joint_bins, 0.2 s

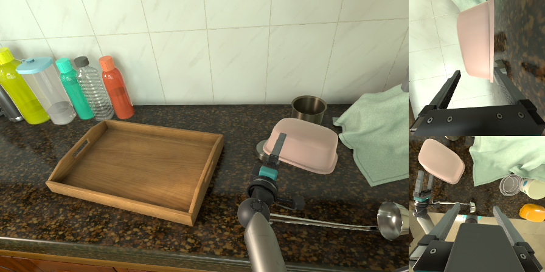R joints 110 16 -95 72 -72 97 -124, 461 -26 314, 0 0 -100, 0 -100 0, 80. L joints -1 9 14 91 88 -32 6, 518 230 81, 95 -31 -7, -5 8 -100, 80. Torso joints 301. Camera -19 311 609, 73 17 -66, 14 -99 -10

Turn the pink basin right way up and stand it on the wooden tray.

128 128 128 128 128 128 128 255 134 127 132 125 145 119 117 235 128
